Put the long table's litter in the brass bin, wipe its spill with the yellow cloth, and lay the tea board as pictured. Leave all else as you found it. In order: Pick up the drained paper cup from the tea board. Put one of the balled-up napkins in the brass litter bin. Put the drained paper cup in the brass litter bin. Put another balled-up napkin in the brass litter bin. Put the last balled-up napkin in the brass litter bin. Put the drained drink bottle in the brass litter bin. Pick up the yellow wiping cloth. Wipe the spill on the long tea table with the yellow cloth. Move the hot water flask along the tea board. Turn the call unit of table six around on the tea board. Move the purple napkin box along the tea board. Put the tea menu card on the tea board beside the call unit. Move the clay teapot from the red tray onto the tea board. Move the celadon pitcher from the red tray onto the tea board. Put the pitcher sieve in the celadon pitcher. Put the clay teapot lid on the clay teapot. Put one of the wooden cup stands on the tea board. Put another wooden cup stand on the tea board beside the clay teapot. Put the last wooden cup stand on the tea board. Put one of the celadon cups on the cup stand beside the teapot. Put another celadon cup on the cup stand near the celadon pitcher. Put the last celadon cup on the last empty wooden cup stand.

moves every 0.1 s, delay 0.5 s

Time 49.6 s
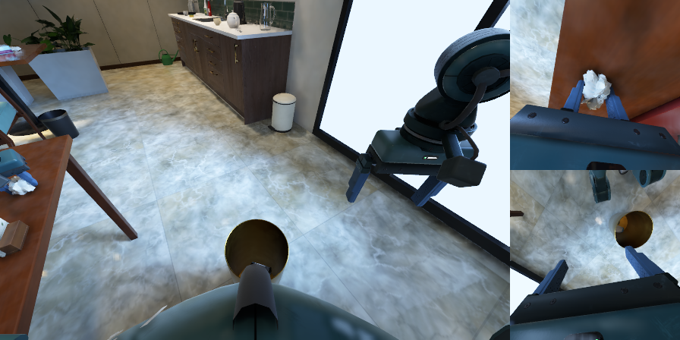C545 R559573300500600499401500511106e618504256 L328610345477594525427500432030e371540266 E500543

hold
hold
L500500500500500500507
hold
L500500500500500500505
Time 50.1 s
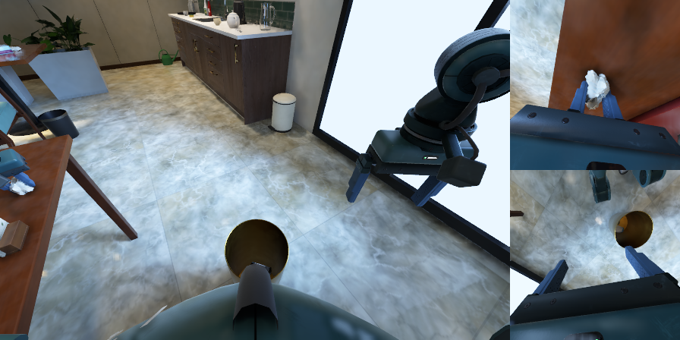C545 R559573300500600499401500511106e618504256 L328610345477594525427500432026e371540266 E500543

hold
hold
hold
hold
hold
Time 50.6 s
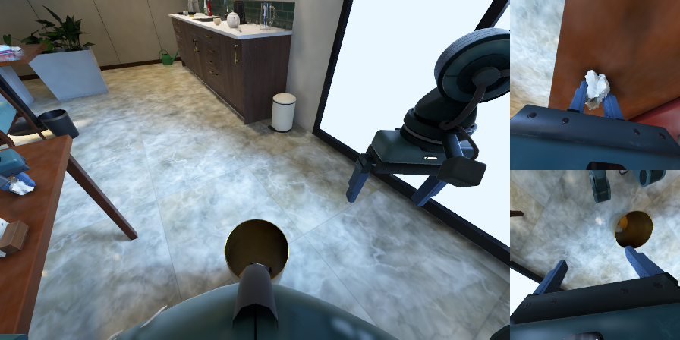C545 R559573300500600499401500511106e618504256 L328610345477594525427500432026e371540266 E500543

hold
hold
hold
L510486501
L523473501499502499500
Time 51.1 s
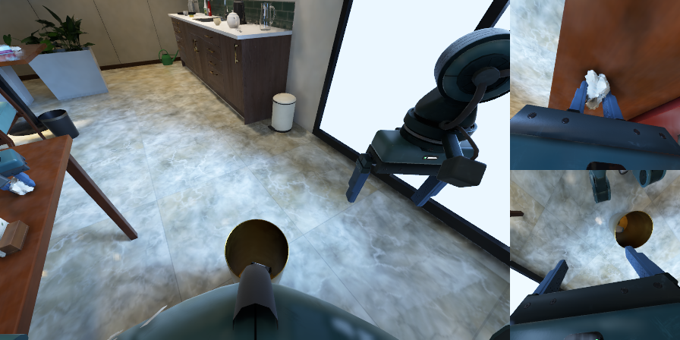C545 R559573300500600499401500511106e618504256 L328610345477594525427500432026e371540266 E500543

L537477502497503498500
L546489502496503497500
L550495503496503497500
L551495502497504496500
L552495501497504496500
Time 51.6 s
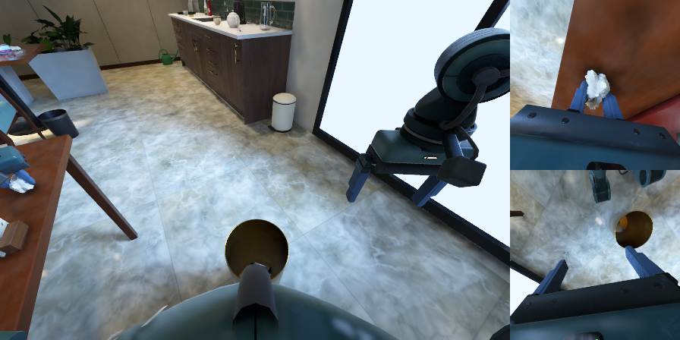C545 R559573300500600499401500511106e618504256 L333604346478594525426500433026e370538263 E500543

L552496499496503497500
L551496494496503497500
L551497489496504497500
L549498484496504496500
L547499479496504496500
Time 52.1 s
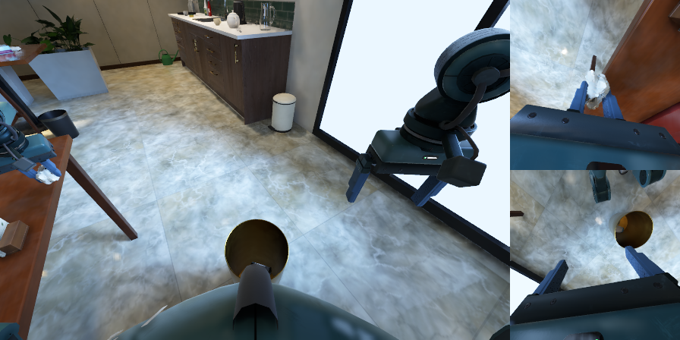C545 R559573300500600499401500511106e618504256 L360600346484597520422500438026e370536261 E500543

L545500474496504497500
L543500470496503497500
L541500468496503497500
L540501467496503497500e498499493
L540501466496504497500e499497495
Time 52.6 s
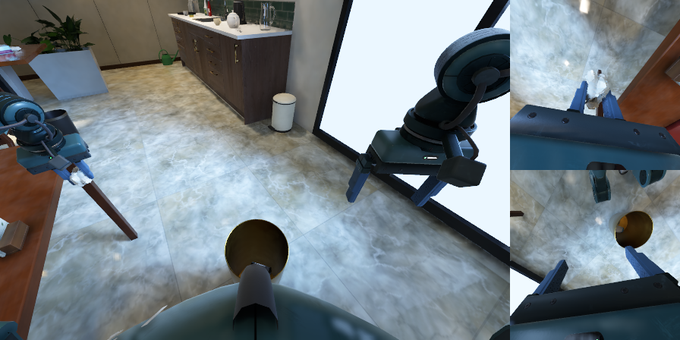C545 R559573300500600499401500511106e618504256 L387598339490599514418500443026e369535260 E500543

L539501466495504497500
L539501466495504497500
L538501468496503497500
L530501475497502498500
L521501483497502498500
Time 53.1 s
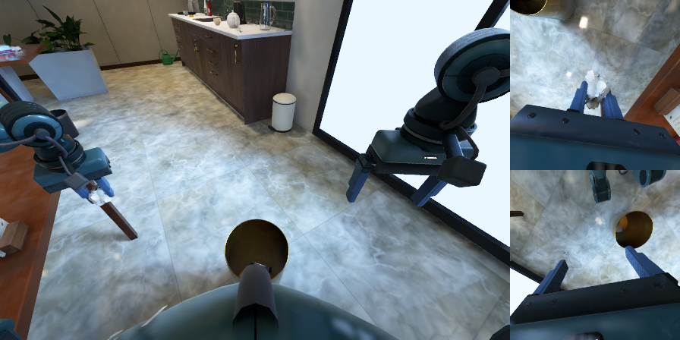C545 R559573300500600499401500511106e618504256 L409598321495600508414500449026e368535256 E500543

L513500490
L508500494499501499500
L504500496
L502500498
hold
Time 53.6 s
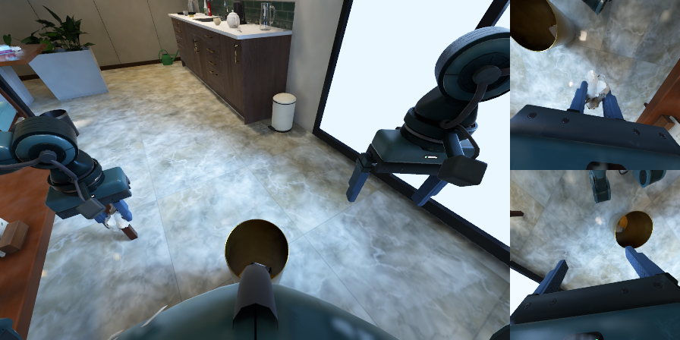C545 R559573300500600499401500511106e618504256 L426598305499600501411500454026e369534258 E500543

hold
L513518507497505499500
L526536513495511498500
L532543515496514499500e524499549
L532543513499515499500e525504545
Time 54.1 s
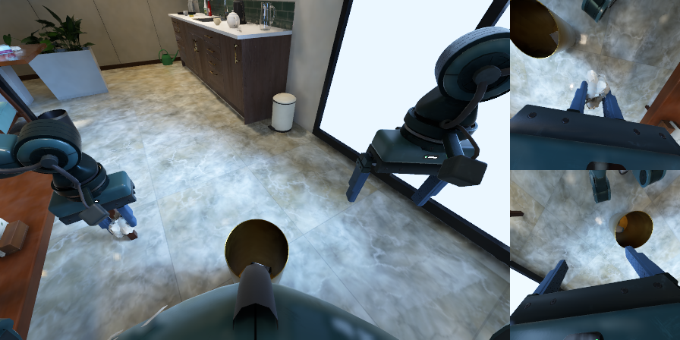C545 R559573300500600499401500511106e618504256 L429598303500600501411500454026e369534259 E500543

L531543512500516499500e529510543
L531544512501516500500
L532543513502516500500
L532543513503516499500
L532543512503516499500
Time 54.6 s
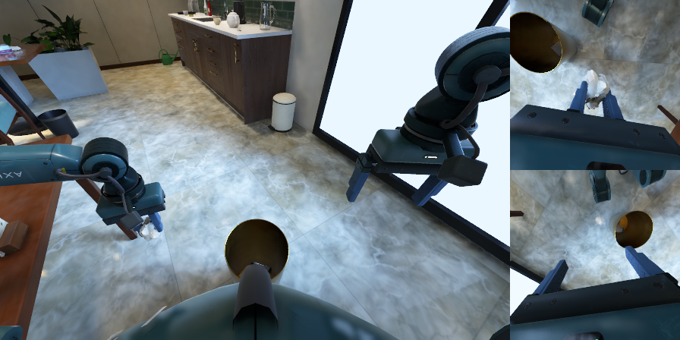C545 R559573300500600499401500511106e618504256 L441615309500600495404499472026e379534278 E500543

L531543512503516499500
L532542513504516499500
L532543513504515499500e539527518
L532543513504515499500
L532542513504515499500
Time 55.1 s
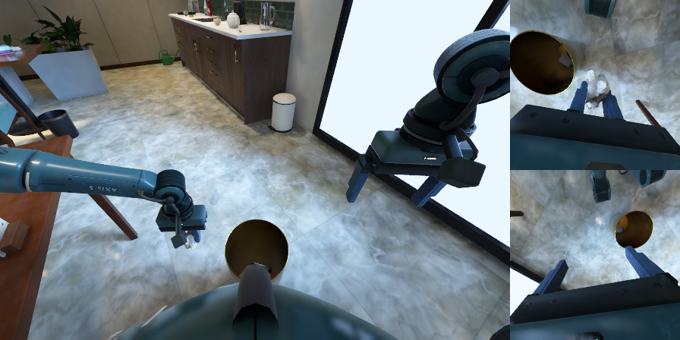C545 R559573300500600499401500511106e618504256 L458639315500600497400500502026e397546297 E500543

L532542513504515498500
L532543513504515498500
L532542514505514498500
L531540513505513499500
L522529510503509499500
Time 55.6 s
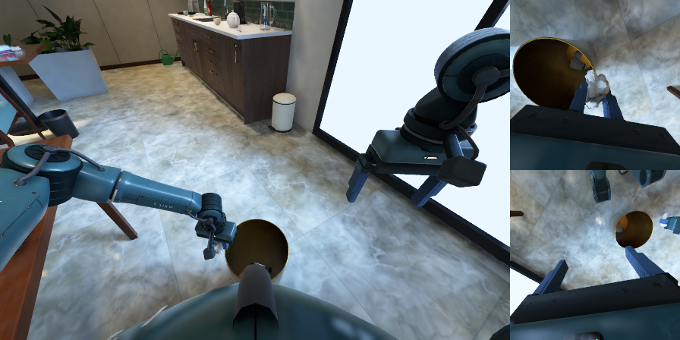C545 R559573300500600499401500511106e618504256 L476662321501600503405500530026e418561305 E500543

L513517507502505499540
L506507504502502499540
L502502501501501500540
L500500501500500500540
L499500501500500500540
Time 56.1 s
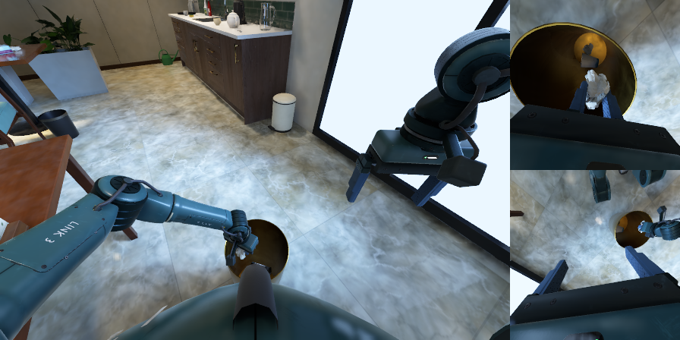C545 R559573300500600499401500511106e618504256 L492684327505600508414501552026e438578302 E500543

L499500500500500500540
L500500500500500500534
hold
hold
hold
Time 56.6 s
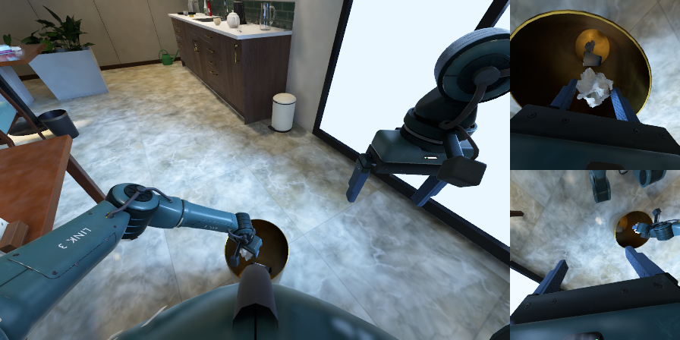C545 R559573300500600499401500511106e618504256 L494686328506599509415500553072e440579302 E500543

hold
hold
hold
hold
L487483495499495501500
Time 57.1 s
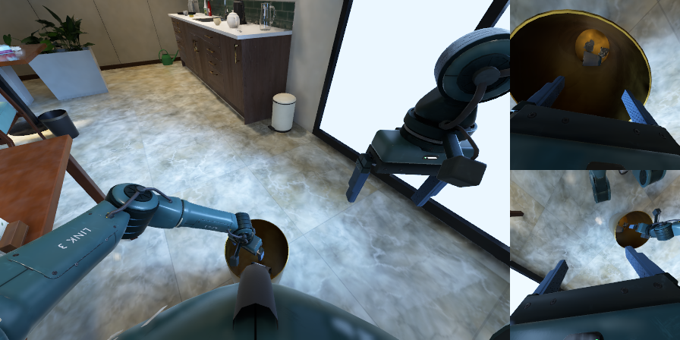C545 R559573300500600499401500511106e618504256 L494686328506599509415500553106e440579302 E500543

L474466490498490502500
L467460489497488502500
L468461487496487501500
L469460488496486501500
L469460488496486502500
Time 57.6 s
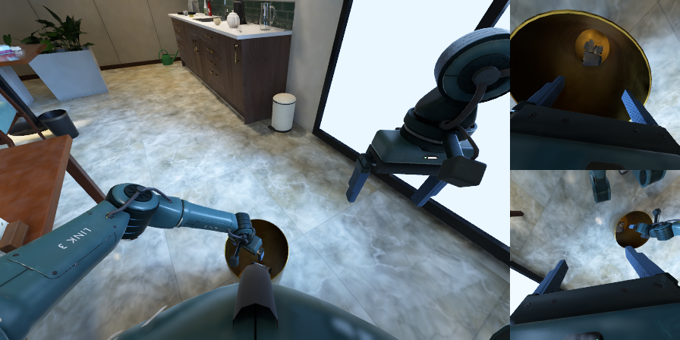C545 R559573300500600499401500511106e618504256 L492683327505600508414500551106e437577303 E500543

L469460488496486501500e466469494
L469460488497486501500
L470460488497486501500
L470460488496485501500
L470459489496485501500
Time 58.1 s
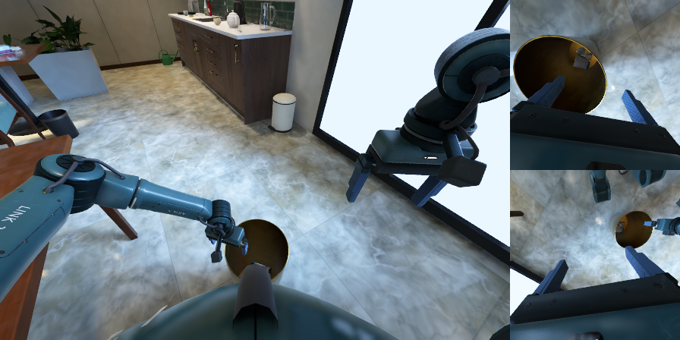C545 R559573300500600499401500511106e618504256 L475661321501600504404500529106e417560304 E500543

L470459489497485501500
L470459488498485500500
L470460488498485500500
L470460489498485500500
L471460489499485500500e473483464
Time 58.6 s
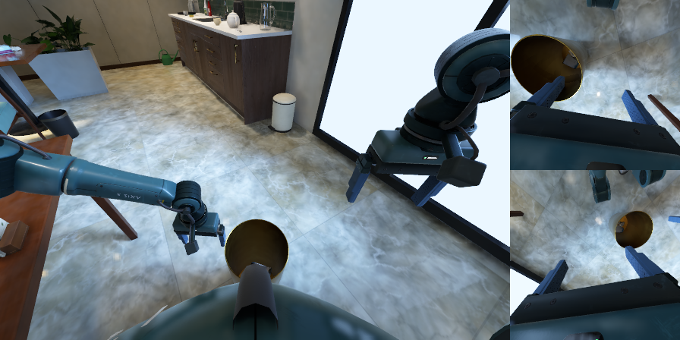C545 R559573300500600499401500511106e618504256 L459639315500600498400500503106e398545297 E500543

L470460488500485501500
L470460488500486501500
L471460487502487501500
L473463487504488502500
L483478492503493502500
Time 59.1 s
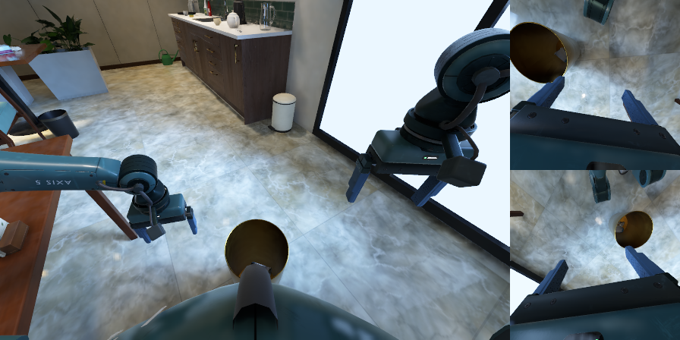C545 R559573300500600499401500511106e618504256 L443617309501600496403500475106e380535279 E500543

L494493497
L499499500
hold
hold
B499499506
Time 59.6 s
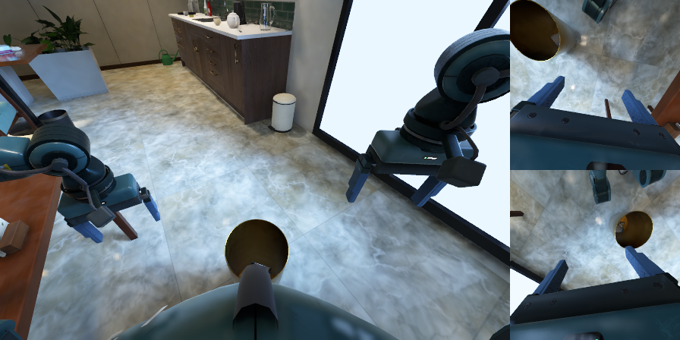C545 R559573300500600499401500511106e618504256 L429599304500600501411500455106e369534259 E500543

B498497517
B496495529
B494493541
B493491551
B492490560
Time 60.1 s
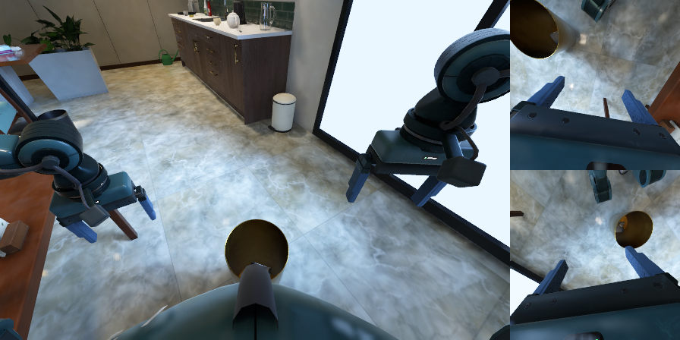C545 R559573300500600499401500511106e618504256 L429598303499600501411500455106e369534259 E500543

B491489566
B490488571
B490487575
B490487577
B491487577
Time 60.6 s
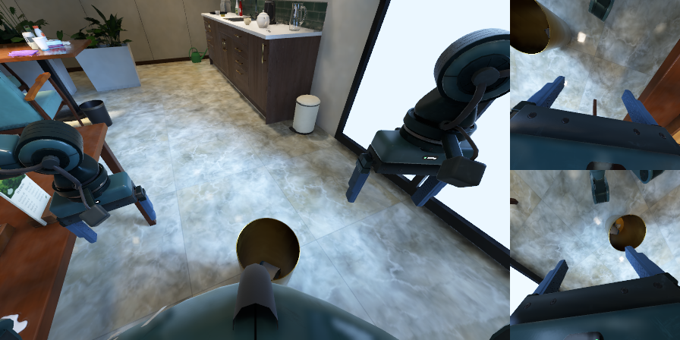C545 R559573300500600499401500511106e618504256 L429598303499600501411500455106e369534259 E500543

B491488574
B491489569
B491490562
B493491554
B494492545
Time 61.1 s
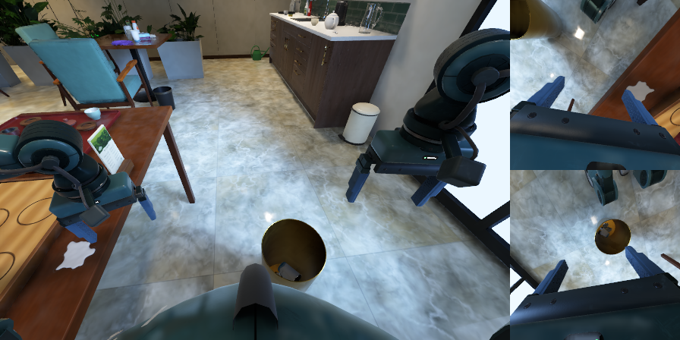C545 R559573300500600499401500511106e618504256 L429598303499600501411500455106e369534259 E500543

B495494535
B497496524
B499498512
B499500506
B498503512
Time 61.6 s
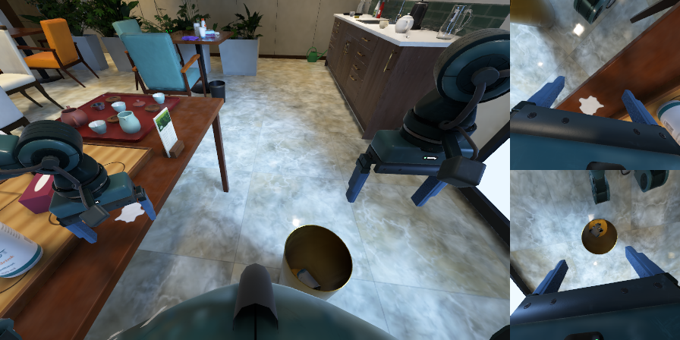C545 R559573300500600499401500511106e618504256 L429598303499600501411500455106e369534259 E500543

B496505524
B494507536
B492509546
B491510555
B490512563
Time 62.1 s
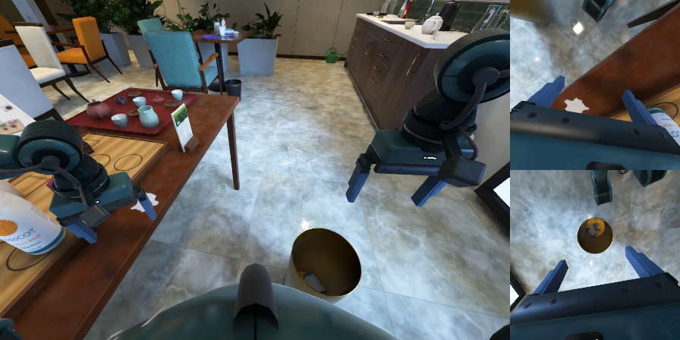C545 R559573300500600499401500511106e618504256 L429598303499600501411499455106e369534259 E500543

B489513569
B488514574
B487514576
B487514577
B488513576
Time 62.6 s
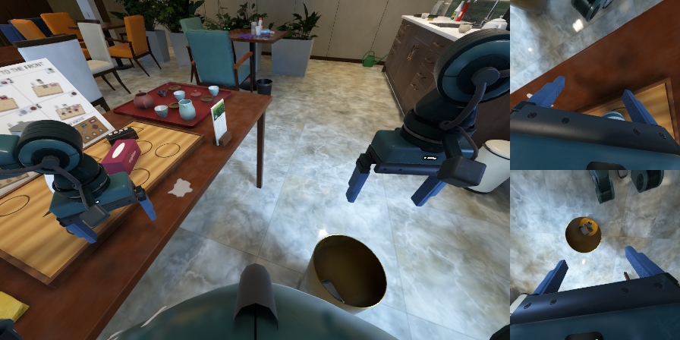C545 R559573300500600499401500511106e618504256 L429598303499600501411500455106e369534259 E500543

B488513574
B489513568
B490512563
B491510555
B492509547
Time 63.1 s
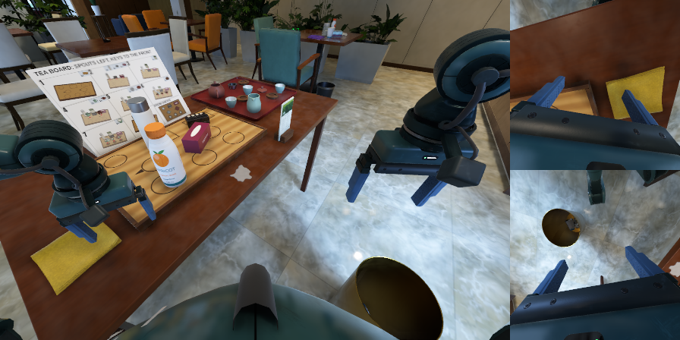C545 R559573300500600499401500511106e618504256 L429598303499600501411500455106e369534259 E500543

B494507537
B496505526
L500500500500499500500 B498502514
hold
L500500500500500500500
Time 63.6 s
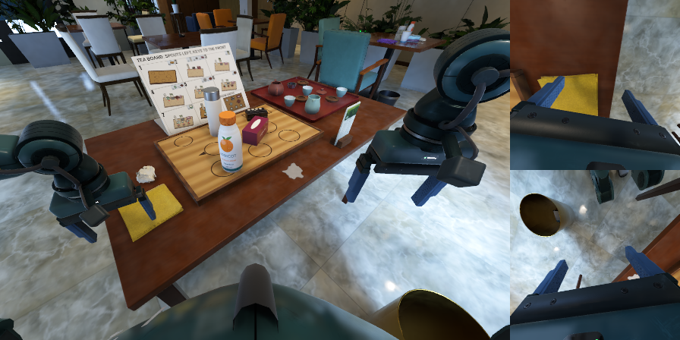C545 R559573300500600499401500511106e618504256 L429598303499600501411500455106e369534259 E500543

hold
L500500500
hold
hold
L500497522500504500500
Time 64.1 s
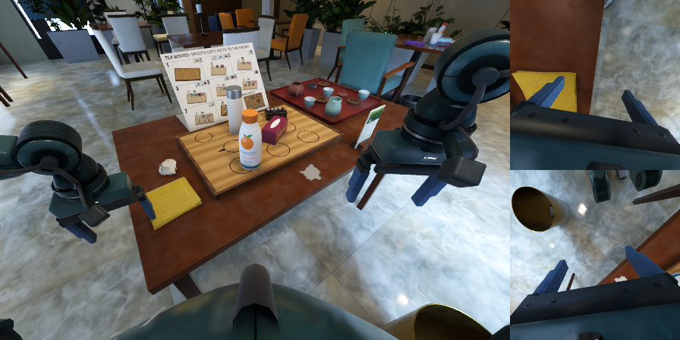C545 R559573300500600499401500511106e618504256 L429598303500600501411500454106e369534259 E500543

L500494544500509500500
L500493552500511500500
L500493551500511500503
L500492552500510500500e521489533
L501492552500510500503e523490532
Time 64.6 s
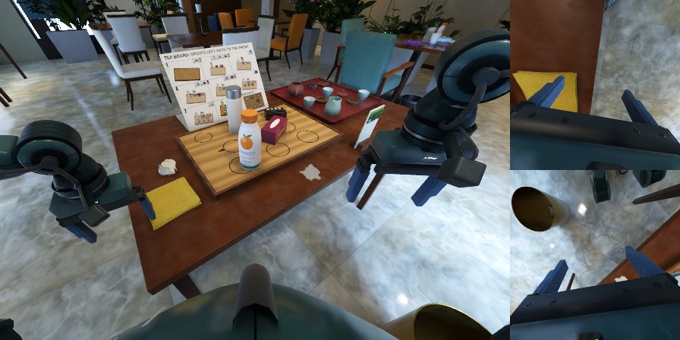C545 R559573300500600499401500511106e618504256 L429598307500600501410500456106e370534261 E500543

L500492552500511500500e524492530
L500493552500511500500
L500495552501510500500
L500498550501510500500
L500501539501508500500
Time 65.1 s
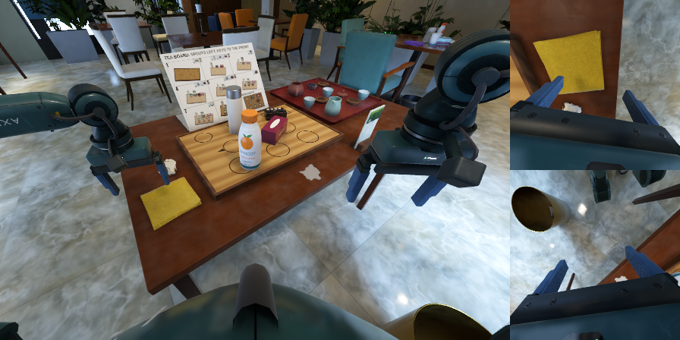C545 R559573300500600499401500511106e618504256 L429594335500600500403500475109e381528279 E500543

L499504525501505501500
L499505513501503501500
L499505507
L500504503
L500503501
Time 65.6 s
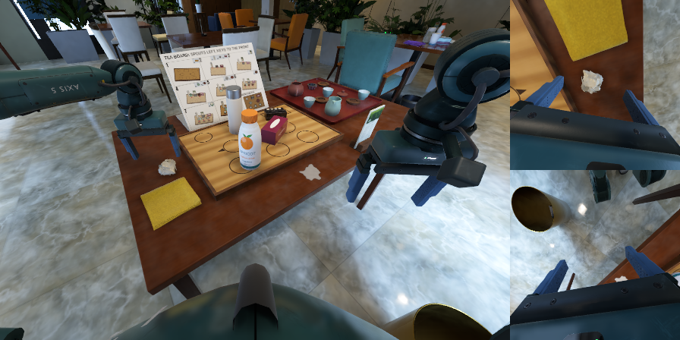C545 R559573300500600499401500511106e618504256 L430592361501600499400500494109e397529295 E500543

hold
hold
hold
L501511495
L502523490
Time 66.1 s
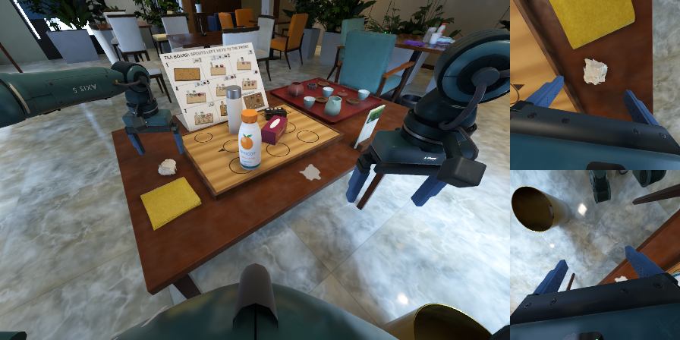C545 R559573300500600499401500511106e618504256 L430594365500600500400500496109e400530297 E500543

L502529492499500499500
L501529496
L501522499500500500500
L500514500
L500508500
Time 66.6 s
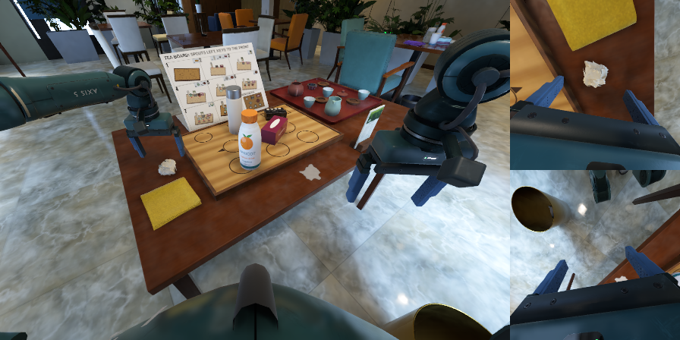C545 R559573300500600499401500511106e618504256 L430599363499600500400499496109e398532297 E500543

L500505500
hold
L500500500
L500500500500500500460
L500500500500500500460
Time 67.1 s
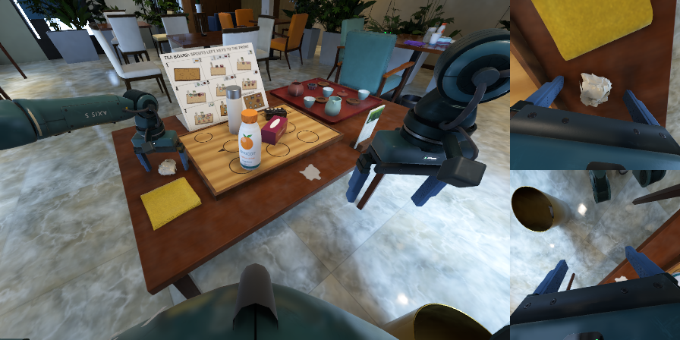C545 R559573300500600499401500511106e618504256 L431610362500600500400500496109e398537297 E500543

L500500500500500500460
L500500500500500500460
L500500500500500500460
L500500500500500500460
L500500500500500500460
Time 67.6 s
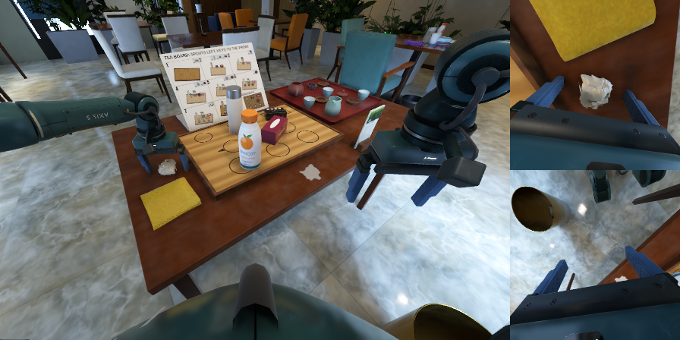C545 R559573300500600499401500511106e618504256 L431610362500600500400500496100e398537297 E500543

L500500500500500500460
hold
hold
hold
hold
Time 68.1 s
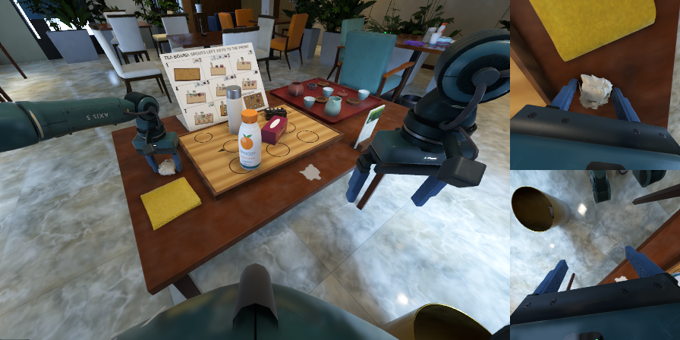C545 R559573300500600499401500511106e618504256 L431610362500600500400500496055e398537297 E500543

hold
hold
L500500500500500500495
hold
hold
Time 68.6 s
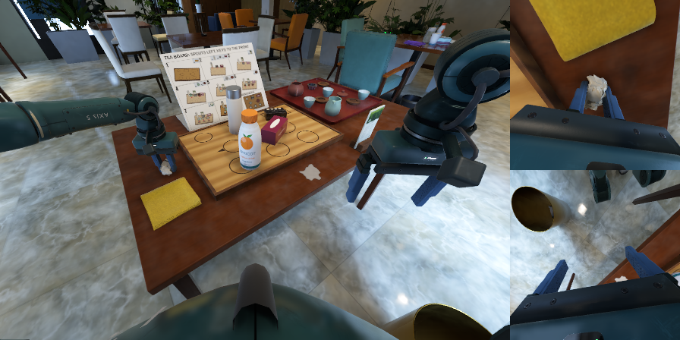C545 R559573300500600499401500511106e618504256 L431610362500600500400500496027e398537297 E500543

hold
R501500500
R502499501500501500500
R504498501501502501500
R506498502501504501500e504500492
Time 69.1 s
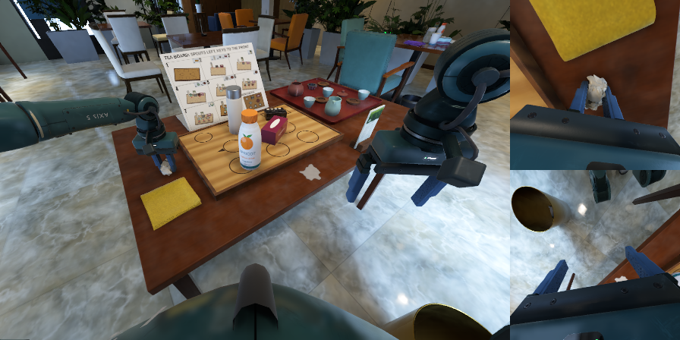C545 R559573300500600499401500511106e618504256 L431610362500600500400500496026e398537297 E500543

R508497502501505501500e503499490
R509496502501505501500e505501489 Le501497500
R511496502501506502500e507503487
R513496503502507503500e507503486
R513496503502507503500e508505485
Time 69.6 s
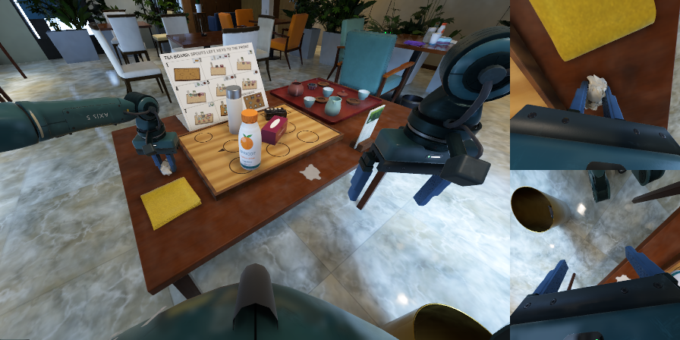C545 R560572300499600500401499514106e619505254 L431610362500600500400500496026e398537297 E500543

R514495502502508504500e508507483
R514495502502508505500e508508482
R514496502502509505500e509510482
R514497502502509506500e509512482
R514497502502509507500e509515482
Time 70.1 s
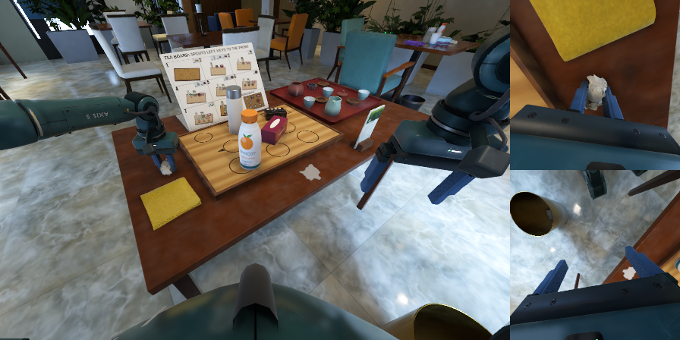C545 R567570302495600504404494526106e623506247 L431610362500600500400500496026e399536297 E500543

R512497502502508508500e509517483
R510499502502508508500e509519485
R508500502502508509500e508520486
R506501503502507510500e508524488
R503501504501505511500e507526493
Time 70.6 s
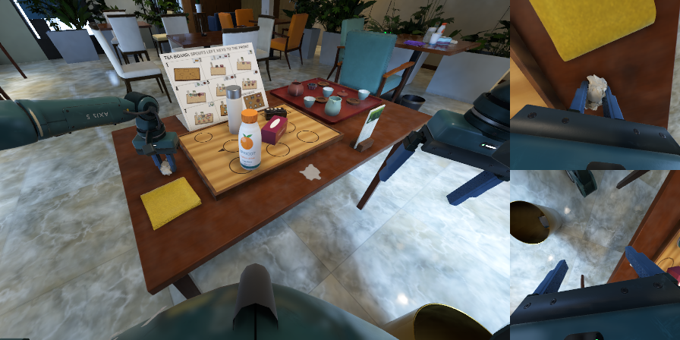C545 R574568302484598509410482541106e627513237 L431610362500600500400500496026e399536297 E500543

R499502504501504512500e506527495
R495503505501503512500e505528499
R492502506501502512500e504529503
R488502507500500511500e502527508
R484502508500498511500e501526513
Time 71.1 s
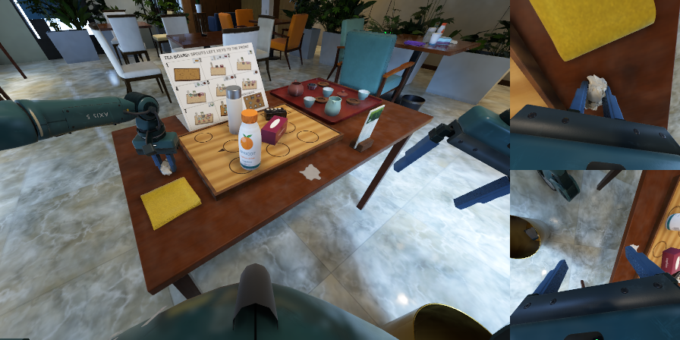C545 R578568304468593516422465551106e632526230 L431610362500600500400500496026e399536297 E500543

R480502508500497510500e500525516 Le501500500
R476499509500496510500e499523521
R473498510500494509500e497518525
R471497509500493507500e495514528
R470495508501492505500e494511528
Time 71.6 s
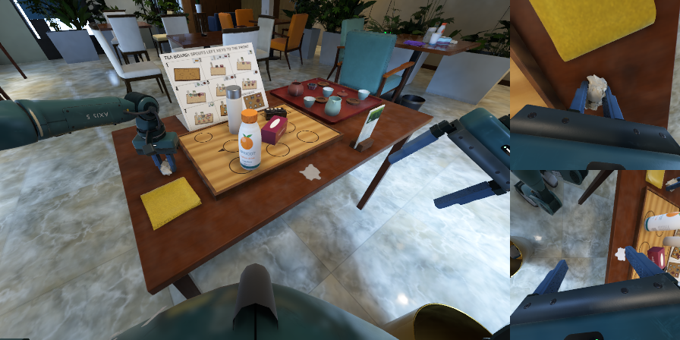C545 R573569308449584518432448552106e634541232 L431610362500600500400500496026e399536297 E500543

R468495506501491504500e492507530
R467495505500490503500e491501531
R467494504500490501500e488495534
R468493503501490498500e489491531
R470494502501491496500e486486532
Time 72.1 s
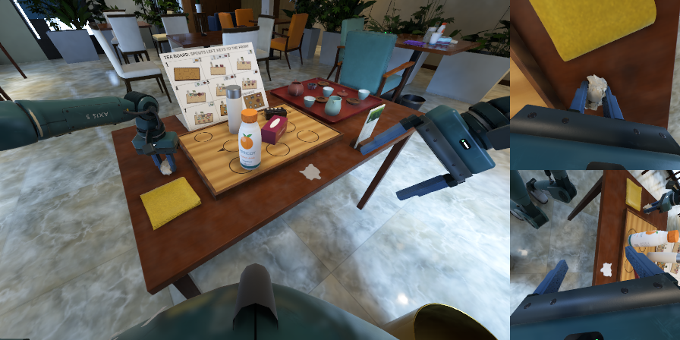C545 R558567313435575511435438544106e632550246 L431610362500600500400500496026e398537297 E500543

R472494501501491495500e486482529
R475495500502491494500e485478526 Le500499500
R477496499503492492500e485475523 Le500501500
R480497500503493491500e483472521
R484497500503494490500e484471517
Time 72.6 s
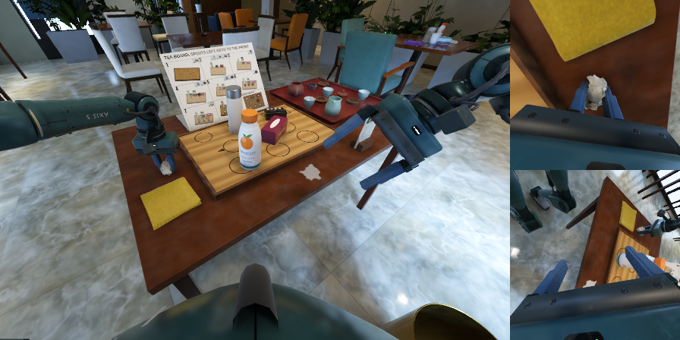C545 R540565315435576499428438530106e626547264 L431610362500600500400500496026e398537297 E500543

R488498501503495489500e483468514
R491499502503496489500e483468511
R494499503504498489500e484469507
R498498503504499488500e485468503
R500497504505499488500e484468501
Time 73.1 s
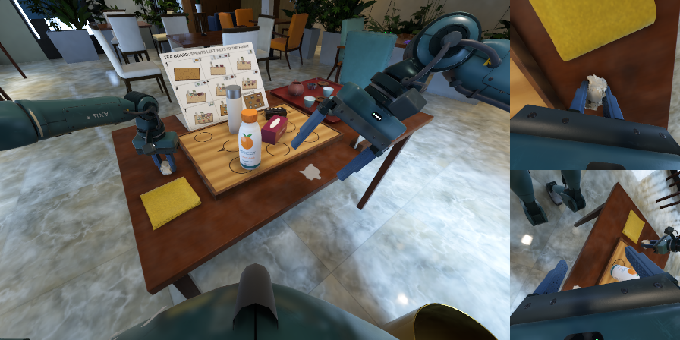C545 R528562315448585494415450516106e617533277 L431610362500600500400500496026e398537297 E500543

R502497505505500488500e484469499
R505497506504501489500e485471497
R506496506504501490500e487474495
R507495506505502490500e487475494
R508495506505502491500e488478493
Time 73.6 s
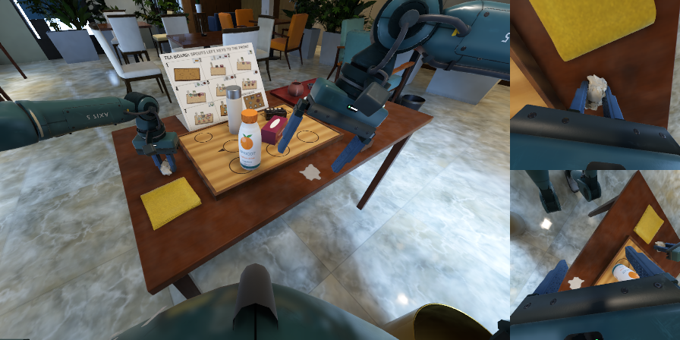C545 R526562317469595498405469510106e608516281 L431610362500600500400500496026e399537297 E500543

R508495506504502492500e489480493
R508495506503503493500e490482493
R507495505503503494500e492485493
R507495504503502495500e493488493
R506495503503501496500e494490494
